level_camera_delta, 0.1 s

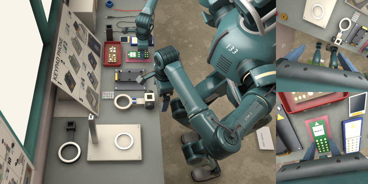R 57 1148 1015, -1 100 0, -3 0 100, 42. L 113 939 632, 0 100 0, -18 0 98, 110. Base. Camera 1177, 3 82 56, 100 -3 0

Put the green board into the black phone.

R500490499500500500495 B500500500
